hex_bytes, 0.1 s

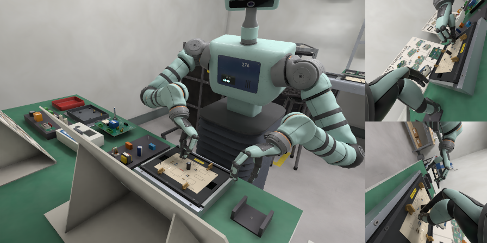R 29 393 579, -20 90 -39, 69 -15 -71, 0, tips 13 33 104, 14 43 105, 5 37 58. L 186 383 475, -31 91 -28, 86 40 32, 52, tips 13 -7 105, 17 -71 105, 3 -71 105. Camera 448, 3 43 90, 100 -7 0

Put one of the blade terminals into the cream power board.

8057FD80D80E80C7DCFFF8008008008008008008008008008008008008008008005B3800800800800800800800800800
